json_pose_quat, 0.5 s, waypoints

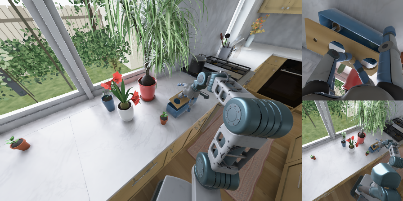R 620 276 1063, 34 37 -86, -73 68 0, 11, tips 0 -15 156, 109 0 150, 0 15 156, -97 0 156. Base. Head 30 43. Camera 12 204 1555, 63 36 -69, 50 -87 0
{"arm": {"position": [0.620, 0.276, 1.063], "rotation": [0.240, -0.384, 0.885, 0.104], "gripper": 0.011, "thumb": [0.000, -0.015, 0.156], "index": [0.109, 0.000, 0.150], "middle": [0.000, 0.015, 0.156], "ring": [-0.097, 0.000, 0.156]}, "base": [0.000, 0.000, 0.000], "head": [0.519, 0.758]}

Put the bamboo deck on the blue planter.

{"arm": {"position": [0.621, 0.277, 1.054], "rotation": [0.243, -0.398, 0.879, 0.099], "gripper": 0.000, "thumb": [0.000, 0.005, 0.143], "middle": [0.000, -0.017, 0.134]}}
